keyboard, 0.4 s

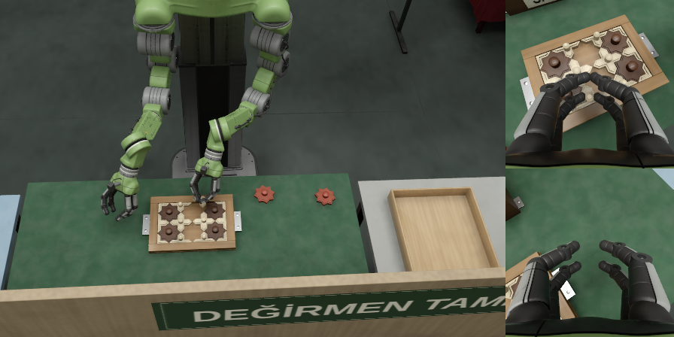R -376 1566 889, -30 79 -54, -87 0 49, 28, tips 18 -22 146, 18 22 146, -18 22 146, -18 -22 146. L -96 1594 973, -23 75 -62, -93 0 35, 0, tips 18 7 146, 18 -7 146, -18 -13 148, -18 14 147. Base. Camera 1674, 4 82 57, 100 -5 0

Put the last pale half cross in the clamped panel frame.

L> d1 f8
